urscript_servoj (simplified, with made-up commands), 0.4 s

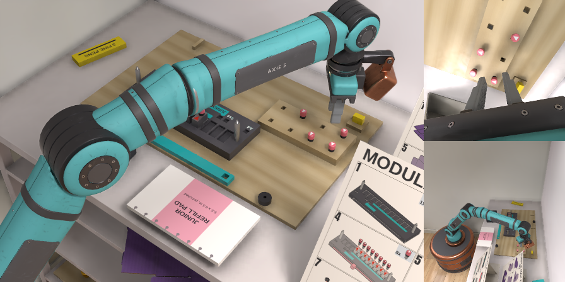R joints 26 35 55 0 90 33, 897 -399 919, 0 1 -100, 85 53 0, 30. Camera -62 -721 1820, 59 39 -71, 55 -84 -1
servoj([0.4467, 0.6030, 0.9679, 0.0051, 1.5667, 0.5712])
rq_move(186)

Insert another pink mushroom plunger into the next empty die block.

servoj([0.4652, 0.6449, 0.9414, -0.0042, 1.5495, 0.7599])
